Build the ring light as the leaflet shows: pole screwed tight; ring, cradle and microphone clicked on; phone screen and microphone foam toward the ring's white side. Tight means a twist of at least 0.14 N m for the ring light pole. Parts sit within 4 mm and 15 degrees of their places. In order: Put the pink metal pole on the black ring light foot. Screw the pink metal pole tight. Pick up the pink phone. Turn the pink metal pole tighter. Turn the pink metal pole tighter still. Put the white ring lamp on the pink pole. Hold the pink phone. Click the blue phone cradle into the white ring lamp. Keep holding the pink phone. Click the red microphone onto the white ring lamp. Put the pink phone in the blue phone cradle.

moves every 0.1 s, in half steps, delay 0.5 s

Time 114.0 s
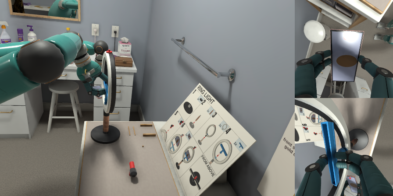C527 R465600447545588514415547475007t500466651i512490629m488489629e447543364 L450629516500600500418500443064t500544646i512463646m488463646e376581514

R501520499499500501500
R501522499
R500526497
R501530499
R503530497
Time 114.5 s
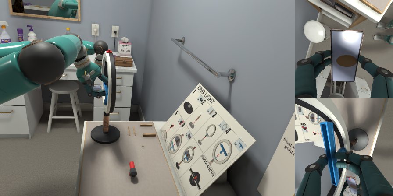C527 R465601447545588514416547474007t500465651i512489628m488489628e447543364 L450629516500600500418500443064t500544646i512463646m488463646e376581514

hold
Ri500496495m500497495
Ri500495493m500495493
Ri500493491m500494491
R499522496i500490489m500490489
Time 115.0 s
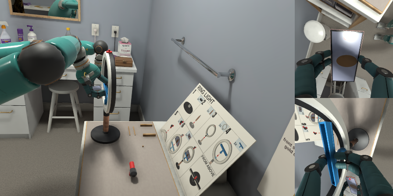C527 R465602447546587515416549475007t500464650i512488627m488488627e447544364 L450629516500600500418500443064t500544646i512463646m488463646e376581514

R499510496i500486488m500487487
R499498496i500485487m500485487
R499492496
R497490497
R497490497i500492496m500493499
Ri500489493m500490497
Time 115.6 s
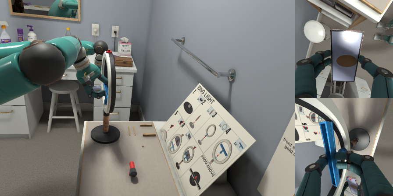C527 R465602447547587515416549475006t500467650i512490626m488490625e447544365 L450629516500600500418500443064t500544646i512463646m488463646e376581514

Ri500485489m500487494
Ri500484487m500485493
Rt500510495i500522514m500524517
R500498497t500486492i500562518m500570518
R500500497t500484490i500571516m500579515
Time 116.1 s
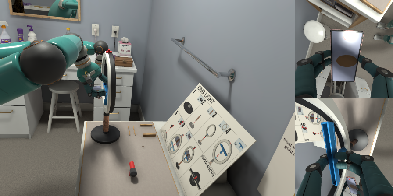C527 R465601447544589513415546474006t500468651i512491628m488490627e447543365 L450629516500600500418500443064t500544646i512463646m488463646e376581514

Rt500478491i500556507m500548505
Rt500491496i500514500m500507499
Rt500503501i500492499m500487500
R501500501t500509503i500487500m500487500
R504498501501500496500t500507503m500493500
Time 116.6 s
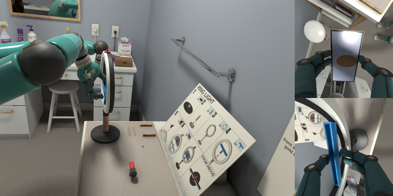C527 R465601447544589513415546474060t500459645i512533647m488539648e447544364 L450629516500600500418500443064t500544646i512463646m488463646e376581514

R507490501503500494500
R504476501501500493500
R496470499503500491500m500499500e490482496
R483472495503500489500e490482493
R469480489504500487500e497494492
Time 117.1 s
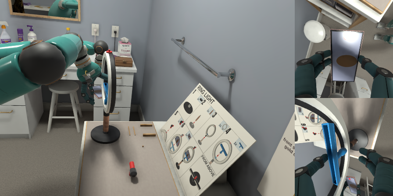C527 R465601447545588514416547474071t500456644i512544646m488543646e447543364 L450629516500600500418500443064t500544646i512463646m488463646e376581514

R450488485504500490500e500498492
R446500475504502496500
R455512457506506506500
R472524440507508515500 Li500520497
R487534421510506524500
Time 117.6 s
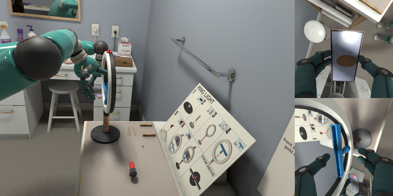C527 R462594446553583516421556475069t500457645i512543646m488542646e446540363 L450629516500600500418500443064t500544646i512463646m488463646e376581514

R503540411513504529500
R521544409515502531500
R538544414515498531500
R554544421518496531500
R567542431519498529500
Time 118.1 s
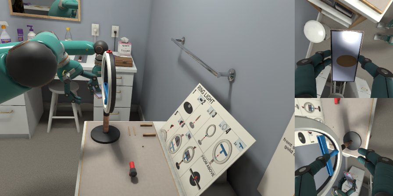C527 R452598433548586520416551483069t500457645i512543646m488542646e447543349 L450629516500600500418500443064t500544646i512463647m488462646e376581514

R574542438517498528500
R580542443519496527500
R585544449520496528500
R588544455522498526500
R588546457522498524500
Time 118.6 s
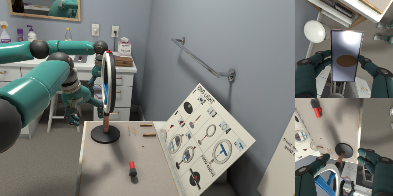C527 R463611411521592534404526488069t500457645i512543646m488542646e441559316 L450629516500600500418500443064t500544646i512463647m488462646e376581514

R586550460520496519500e520512522
R583554463521496515500
R577550466524494509500
R560550466520494502500
R543542472516494498500
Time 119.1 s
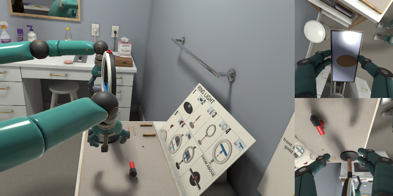C527 R485623398496585552401502489069t500457645i512543646m488542646e439565310 L450629516500600500418500443064t500544646i512463647m488462646e376581514

R528532480511494494500
R515522487506496494500
R506510494503498497500
hold
hold
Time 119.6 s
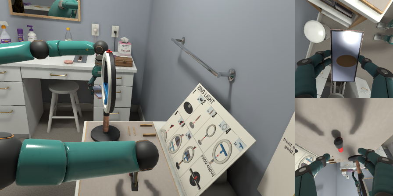C527 R503636390486573567402497483069t500457645i512543646m488542646e446572318 L450629516500600500418500443064t500544646i512463647m488462646e376581514

hold
hold
R497504509t500507500i500493500m500493500
R495510517t500512500i500488500m500488500
R493514521t500512500i500488500m500488500
R493516521t500512500i500488500m500488500
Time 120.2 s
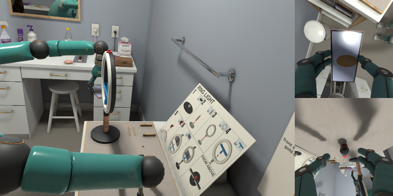C527 R505638388486571569402500481069t500457645i512543646m488542646e447574319 L450629516500600500418500443064t500544646i512463647m488462646e376581514

R495516520t500512500i500488500m500488500
R496516516t500512500i500489500m500488500
R499512510t500512500i500489500m500488500
R499508507t500511500i500489500m500489500
R500504506t500504499i500496499m500497499
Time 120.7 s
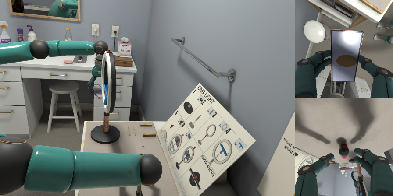C527 R504641392486571569402500481045t500469645i512531646m488531646e448575320 L450629516500600500418500443064t500544646i512463647m488462646e376581514

Rt500517493i500487495m500487495
R500502500t500529483i500477489m500477489
R500502500t500536476i500470485m500471485
Rt500532478m500471485
Rt500531479i500470485m500470484
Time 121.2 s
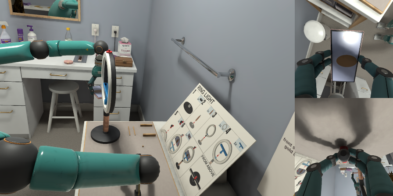C527 R503644395486571569402499481016t500484646i512517647m488516647e449576322 L450629516500600500418500443064t500544646i512463647m488462646e376581514

R500502500500498497500t500530480m500469484
hold
R503502500500500500500
R503502500
hold
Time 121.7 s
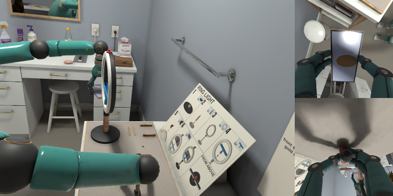C527 R503644395486571569402499481010t500489642i512516645m488515646e449576322 L450629516500600500418500443064t500544646i512463647m488462646e376581514

hold
hold
R501488499
R501472501500502500500
R496450510503510500500
R486436520506520503500
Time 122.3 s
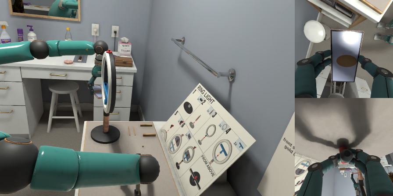C527 R503644395486571569402500480010t500489642i512516645m488515646e449577322 L450629516500600500418500443064t500544646i512463647m488462646e376581514

R483414523504528504500
R482400522502532507500t500530481i500470484m500468483
R482392519500534511500
R481394517499534513500
R482394519499534513500
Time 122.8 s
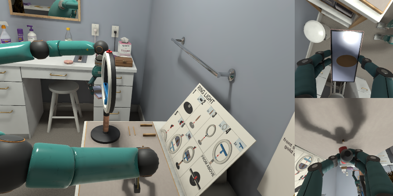C527 R502635397491569571401499488010t500489642i512515646m488515646e446572318 L450629516500600500418500443064t500544646i512463647m488462646e376581514

R483394520499532513500e486472495
R483394523499532513500
R482396527497534511500
R481400531499534510500t500529482
R479398536500534508500
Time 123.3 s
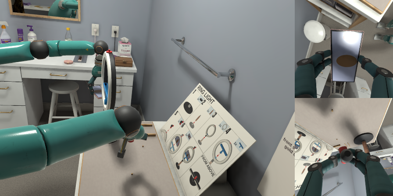C527 R497607403507570571402491519009t500489643i512515646m488515646e438564310 L450629516500600500418500443064t500544646i512463647m488462646e376581514

R478400540500534508500
R475404546502534507500
R473408551501534504500
R470412557503534503500e517460563
R464420566501534501500e518464573
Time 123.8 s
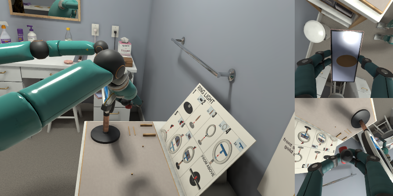C527 R493578410523573564414483549010t500489643i512515646m488515646e438557313 L450629516500600500418500443064t500544646i512463647m488462646e376581514

R462430571500536500500e516460587
R453442580500534497500e512460597
R448456583500532494500e507466605
R450476574498528493500e502474596
R457492562498522493500
